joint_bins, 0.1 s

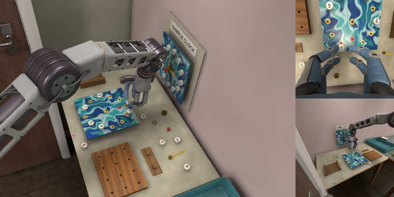R joints -20 56 56 10 79 -74, 931 281 906, -23 10 -97, -1 99 10, 25, tips 19 -21 147, 18 20 146, -18 21 146, -18 -21 146. Torso joints 371. Base. Camera 630 -411 1723, 32 60 -73, 91 -40 7

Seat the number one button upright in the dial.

128 129 129 128 125 127 51 128 128 128 128 128 128 128 128 128 128 128 128 128 128 128 128
